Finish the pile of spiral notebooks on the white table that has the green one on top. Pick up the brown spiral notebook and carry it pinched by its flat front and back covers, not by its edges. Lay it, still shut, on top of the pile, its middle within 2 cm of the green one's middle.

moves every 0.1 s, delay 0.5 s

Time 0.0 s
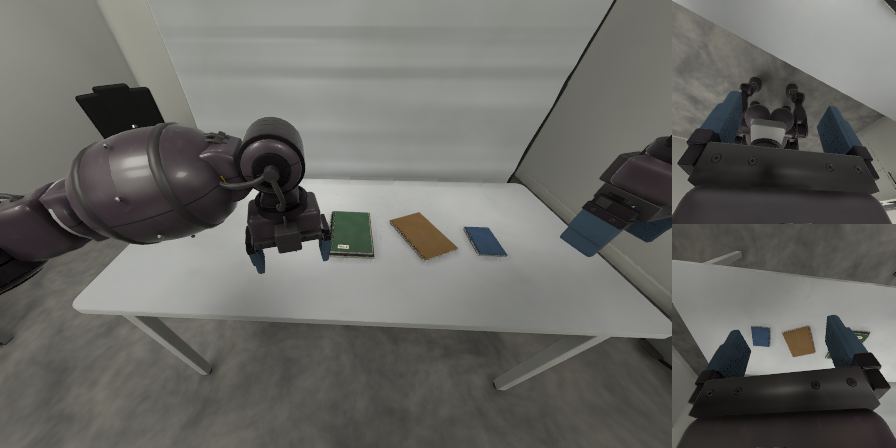C542 R592556302500600499403500475094e655514243 L483575310500600500597500524094e399546289

hold
L494496499e494492498
L485489496e484480495
L473479493e472468488
L463471490e463459481
L456466489e460461474
L455466488e461470471
L462472490e469480473
L472480493
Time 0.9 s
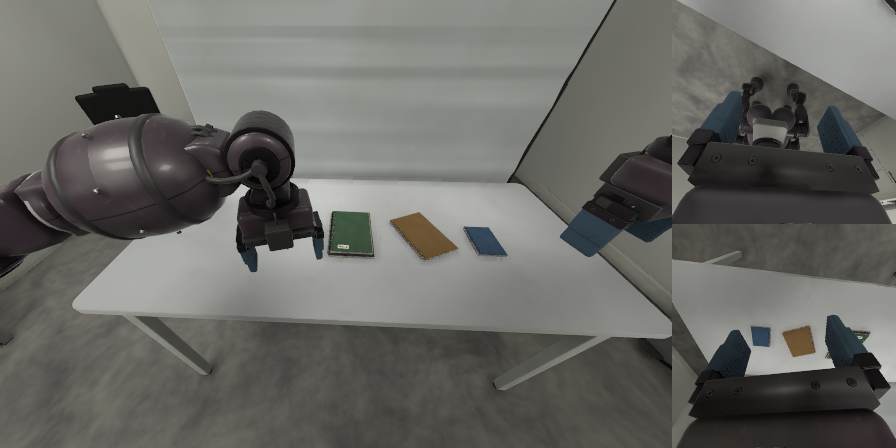C542 R592556302500600499403500475094e655514243 L477571308500600500597500524094e393539287

L484488496
L493495498
hold
hold
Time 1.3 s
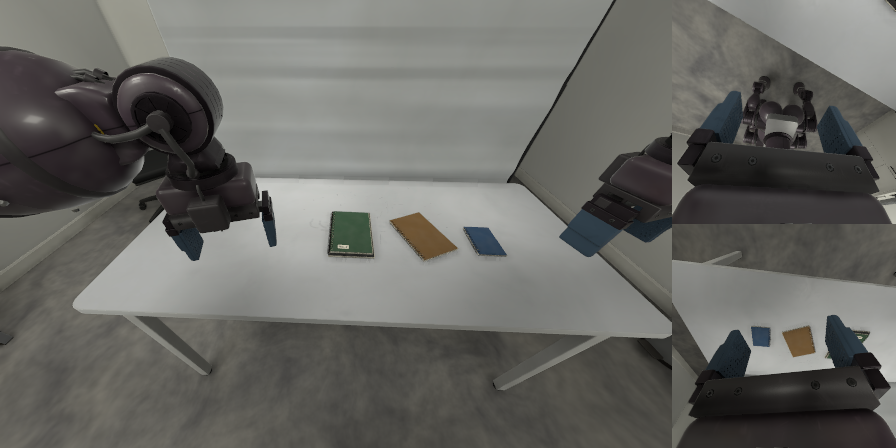C542 R592556302500600499403500475094e655514243 L460558304500600500597500525094e378527276

hold
hold
hold
R498501500499501502500
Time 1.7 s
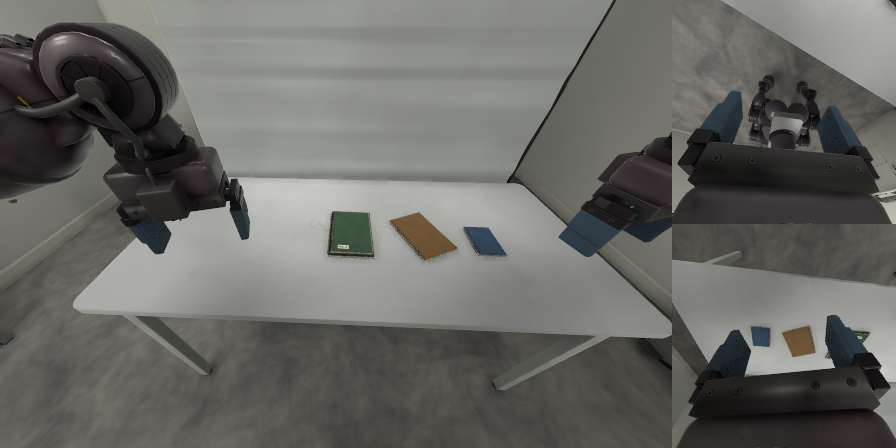C542 R591556302500600499403500475094e655514243 L456555303500600500597500525094e375525273

R495502500499502504500
R492503501499504506500
R490504502498505508500e501508502
R487505502497506511500e501510502
R484505503496507513500e501510503
R482504503496509514500e500509503
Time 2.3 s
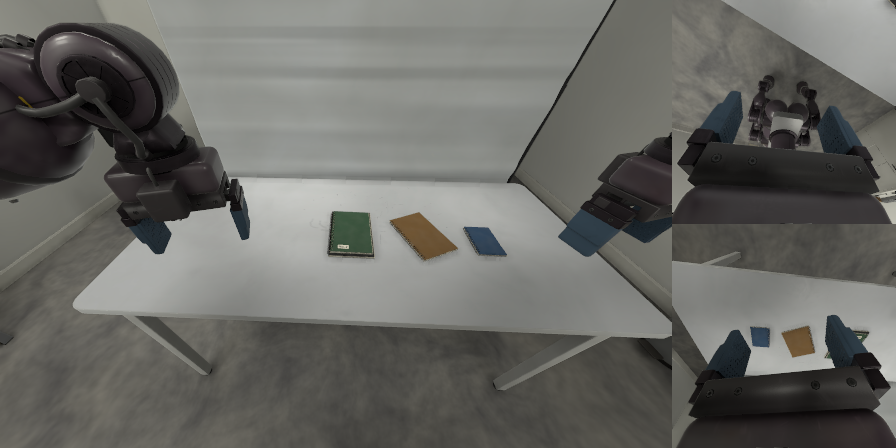C542 R591556302498600498403497476094e655514243 L456555303500600500597500525094e375525273

R479503504495510516500e500510504
R477503505493512518500e500513505
R475501507492513519500e500515507
R474500508491514520500e499514508
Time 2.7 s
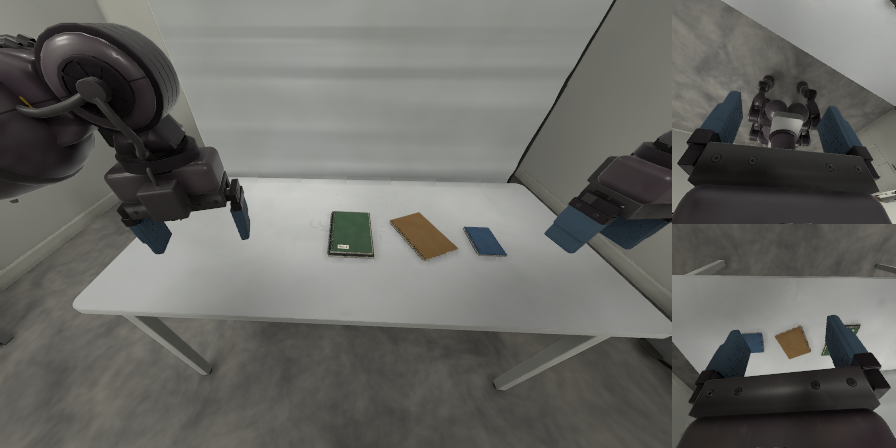C542 R586558303484599495403483485094e655517244 L456555303500600500597500525094e375525273

R473497510490516522500e499515507
R472495512487517523500e500515507
R473493516485519523500e499515509
R473492519484520524500e498516511
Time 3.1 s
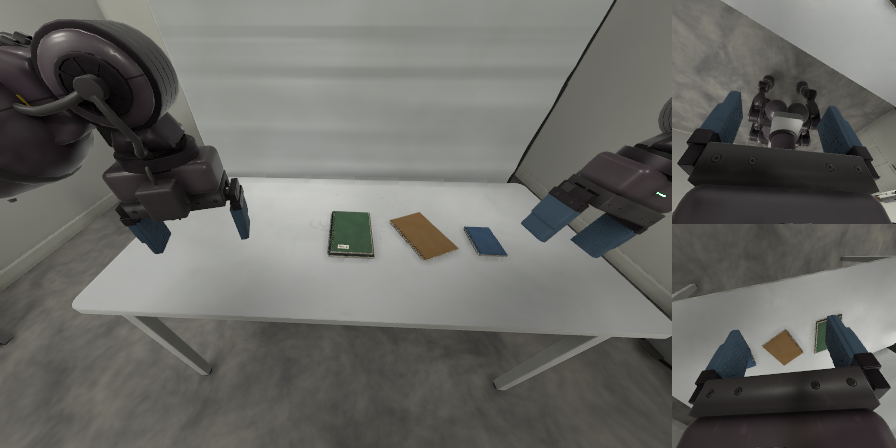C542 R576559305460591491408460503094e655522246 L456555303500600500597500525094e375525273

R474489523482521524500e497518511 Le500500500
R476487525480521525500e496518513
R479488529478522524500e496518513
R481489533476522524500
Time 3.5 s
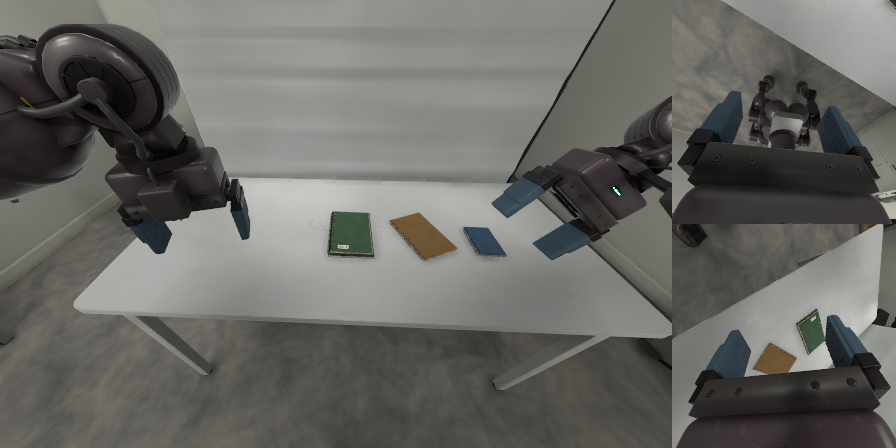C542 R565558310433573490428438532094e654527250 L456555303500600500597500525094e375525273

R484490537474522524500
R488492540472523524500
R491495543470523523500
R494499545469522522500
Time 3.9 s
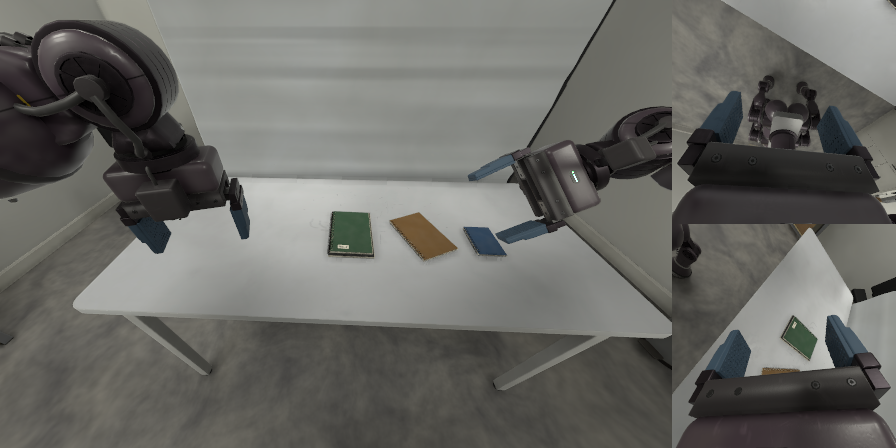C542 R555553320411545497465434566094e653534255 L456555303500600500597500525094e375525273

R496504547468522521500
R498509547467522520500
R500514547467522519500e491508520
R502519546467521517500
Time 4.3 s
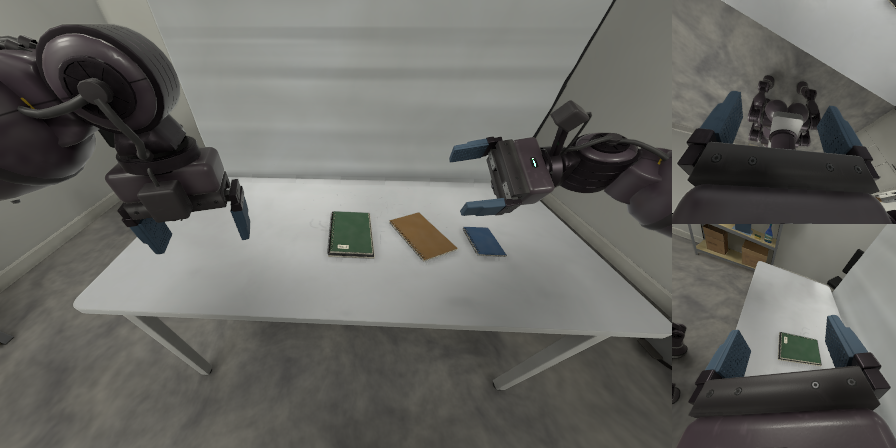C542 R550550336403516515508461592094e650540262 L456555303500600500597500525094e375525273

R503525544466521516500
R504528541467521515500
R505532537467521514500
R506536534468520513500
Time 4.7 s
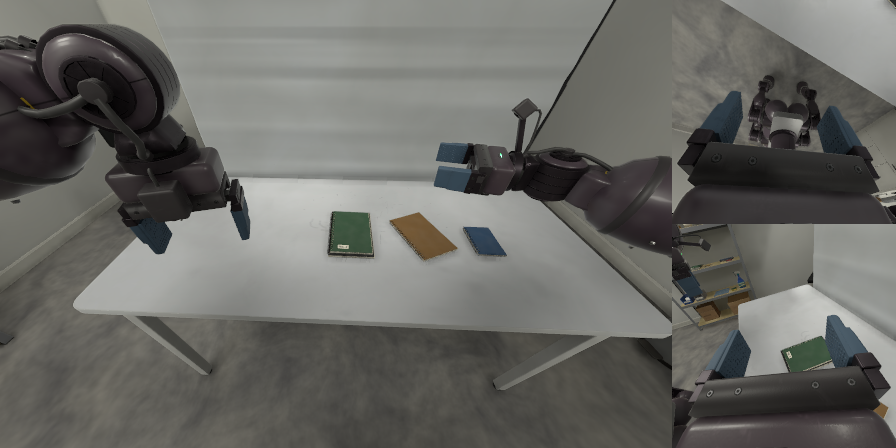C542 R549553354409503540540511591094e647545270 L456555303500600500597500525094e375525273

R506538530469520511500
R507538525470519510500
R508537520471519508500e490497517
R508538516472518507500
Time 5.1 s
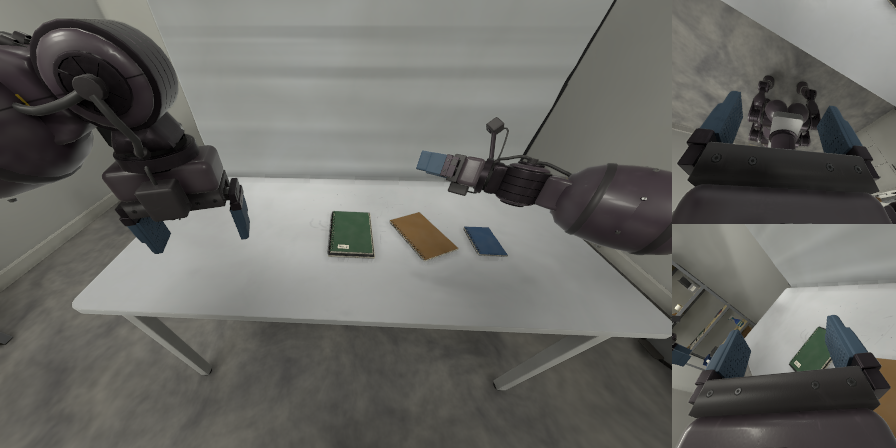C542 R550563371423509563555558560094e643547278 L456555303500600500597500525094e375525273

R507537512474517506500
R508534510476517505500
R509531506478517503500e491496513
R509528503480516502500e492493513
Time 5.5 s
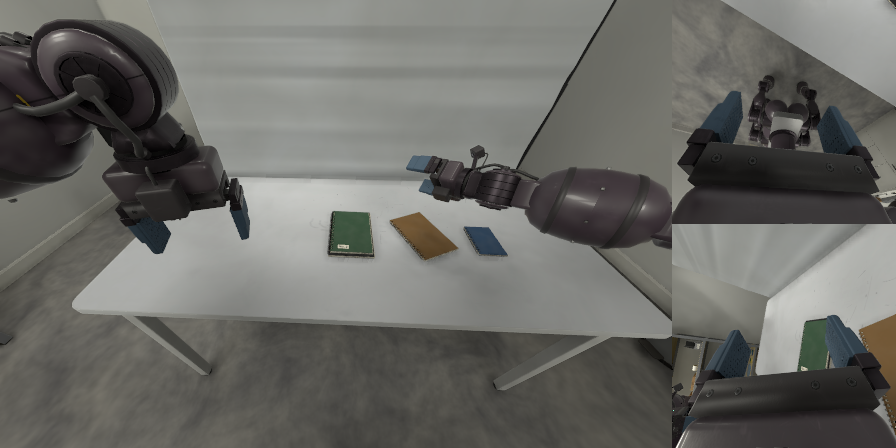C542 R553579382439528574555582514094e638547285 L456555303500600500597500525094e375525273

R509525501482514502500e493493511
R508524500483513502500e493496510
R508520500485512501500e494496509
R507516497487511500500e494496508
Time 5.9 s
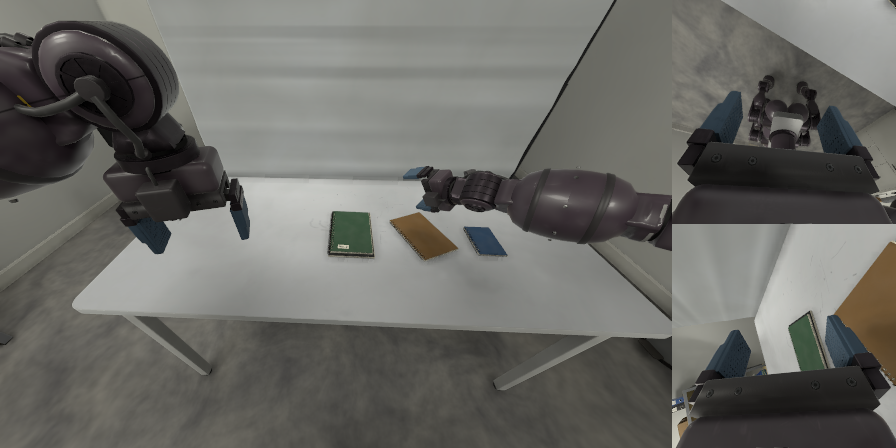C542 R556593386454550573548584473094e634547291 L456555303500600500597500525094e375525273

R507514497489509500500e495496507
R505511498491508500500e496497505
R505509497493506500500e497498504
R503507498495505500500e498498503
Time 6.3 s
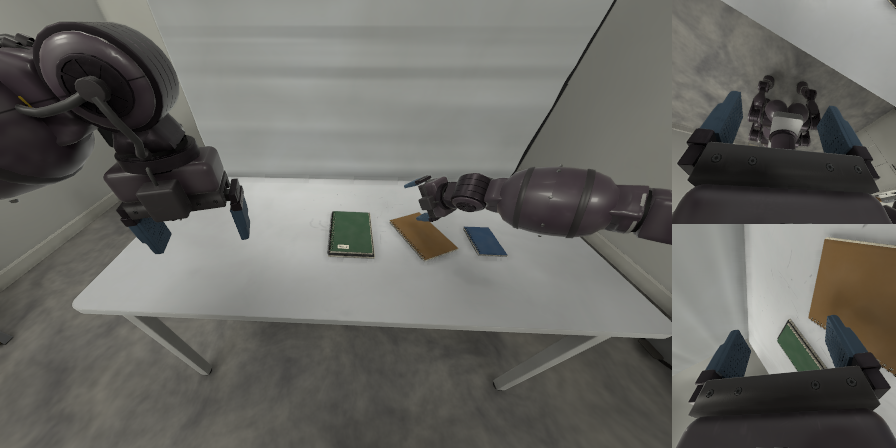C542 R560602386466566567538575446094e631545295 L456555303500600500597500525094e375525273

R503504499497503500500
R501502500498501500500
hold
hold
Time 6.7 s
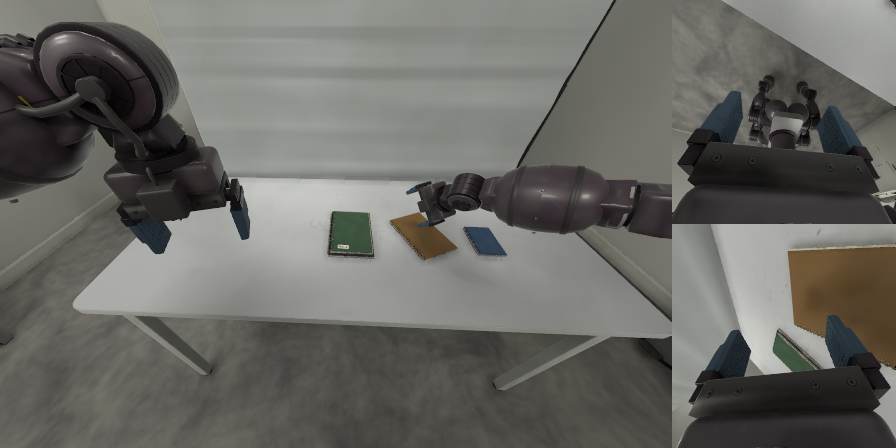C542 R562608385474575561531567432094e630544297 L456555303500600500597500525094e375525273

hold
R500501500
R500504500
R500506500
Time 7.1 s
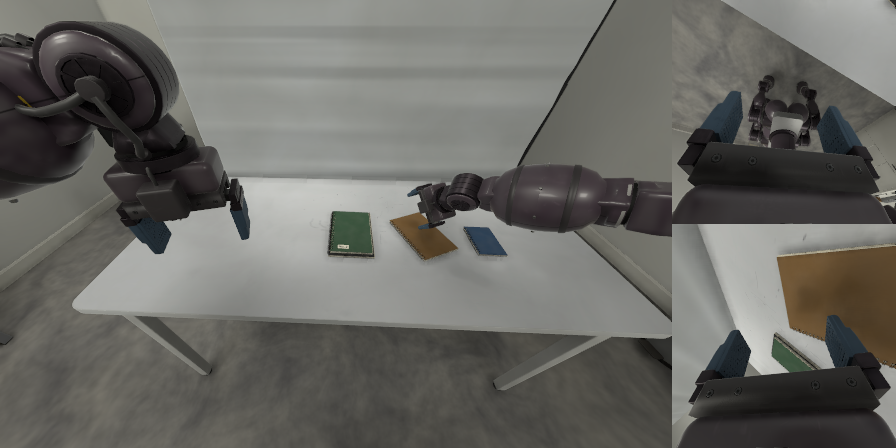C542 R563608385475577559529564429094e629543298 L456555303500600500597500525094e375525273

R500506500
R500506500
R499506499
R499507499
R500506500
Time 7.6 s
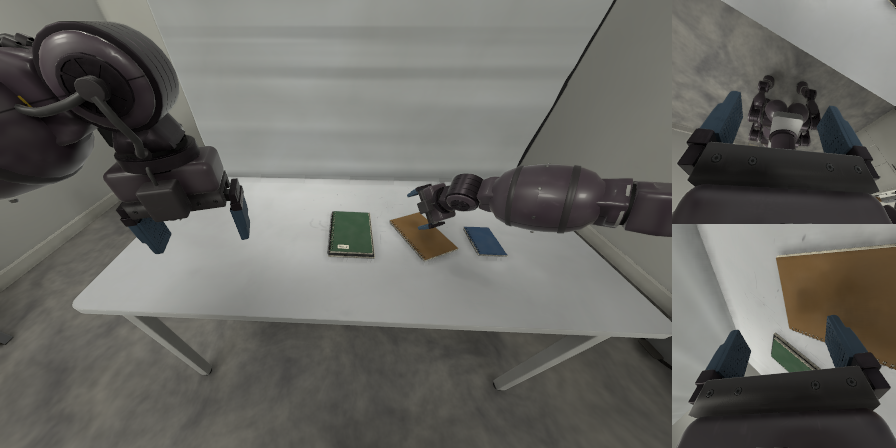C542 R563610385475577559529564429094e629544298 L456555303500600500597500525094e375525273

R501506500
R501506500
R500507500
R500506500
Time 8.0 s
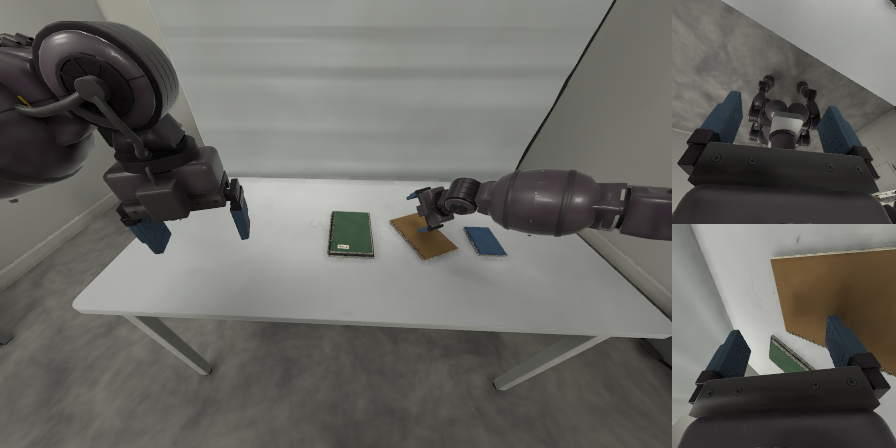C542 R563612385475577559529564429094e629545298 L456555303500600500597500525094e375525273

R500506500
R500506500
R500508500
R500500500
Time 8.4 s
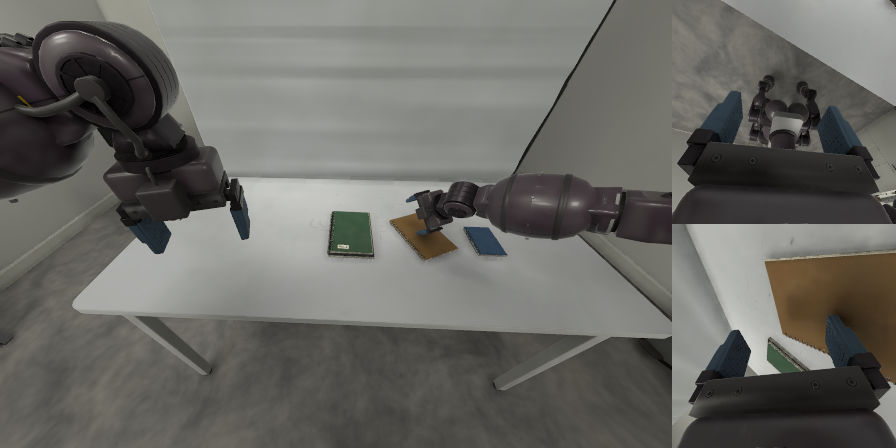C542 R563615385475577559529564429094e628547298 L456555303500600500597500525094e375525273

hold
hold
hold
hold
